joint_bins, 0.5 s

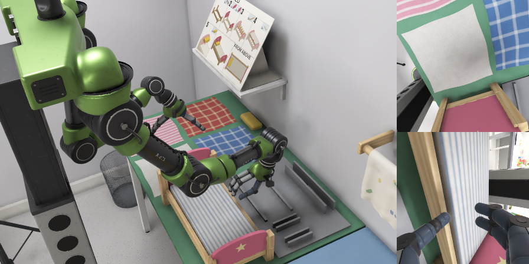R joints -12 26 62 5 -99 -165, 473 -95 122, -79 5 -61, -61 0 79, 36, tips 0 -28 146, 12 26 146, -12 26 147. L joints 16 -17 129 25 -80 142, 394 261 187, 0 0 -100, 90 -43 0, 126, tips 0 102 128, 12 -101 130, -12 -101 130. Torso joints 716. Base. Camera -46 -1121 1292, 28 74 -61, 91 -41 -8

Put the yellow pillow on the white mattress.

129 122 150 123 131 126 74 128 128 128 128 128 128 128 128 128 137 135 117 144 129 97 255 128 119 135 128 137 134 128 137 134 128 128 128 128
